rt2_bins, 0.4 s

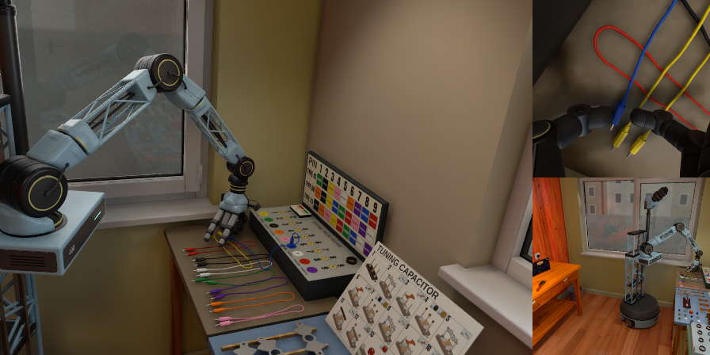R 569 488 779, -6 -10 -99, -51 -85 11, 20, tips 0 -23 158, 30 122 160, 0 21 160, -30 125 157. Base. Camera 608 -1118 1631, 4 93 -35, 100 -2 8

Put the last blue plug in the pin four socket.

0 128 128 122 128 128 128 237 128 132 128 128 127 129 128 124 128 128 128 128 128 128 128
